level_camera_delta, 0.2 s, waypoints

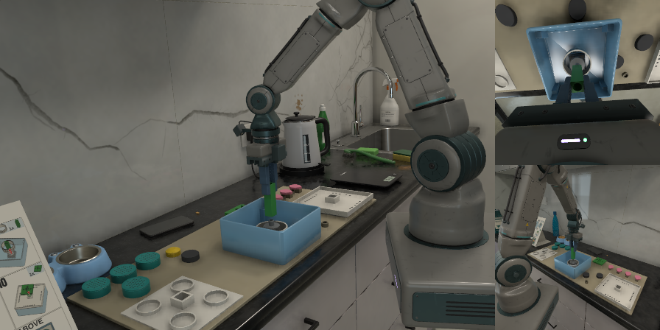R 30 348 1111, 0 100 0, 59 0 81, 21. Base. Camera 506, -2 25 97, 100 7 0

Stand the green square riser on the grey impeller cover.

R500503500500500500479 B500500500
